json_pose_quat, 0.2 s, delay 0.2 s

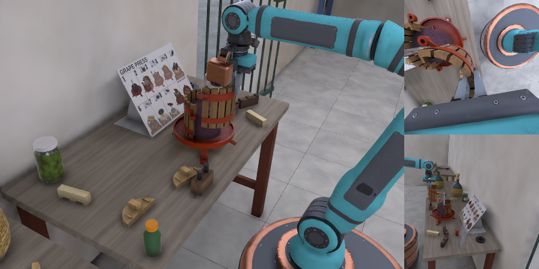R 421 88 302, -1 1 -100, -95 -32 1, 12. Camera -298 899 837, 61 -58 -55, -67 -74 4
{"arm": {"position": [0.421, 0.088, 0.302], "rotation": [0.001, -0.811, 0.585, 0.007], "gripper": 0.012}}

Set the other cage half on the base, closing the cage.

{"arm": {"position": [0.468, 0.019, 0.250], "rotation": [-0.001, -0.811, 0.585, 0.002], "gripper": 0.000}}
